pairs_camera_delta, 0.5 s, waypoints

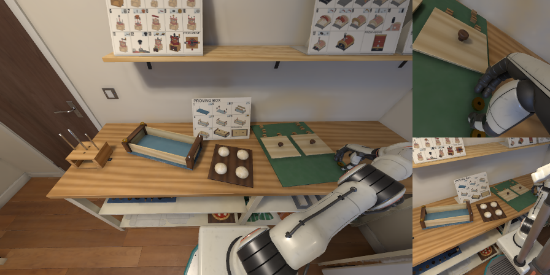R 833 159 848, 0 72 70, 24 -68 70, 45, tips 21 34 176, 34 99 178, 9 99 178, -14 57 94, -30 55 84. Base. Head 0 44. Camera 1615, 0 -72 -69

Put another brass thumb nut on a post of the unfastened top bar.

position x=-1 y=+3 z=+2 rotation rx=+0.0 ry=-0.1 rz=+0.1 grip=-17 thumb thumb_x=+0 thumb_y=+7 thumb_z=+0 index index_x=+0 index_y=-12 index_z=+0 middle middle_x=+0 middle_y=-10 middle_z=+0 ring ring_x=+0 ring_y=+0 ring_z=+0 little little_x=+0 little_y=+1 little_z=+0 | base forward=+0 left=+0 turn_left=+0.0
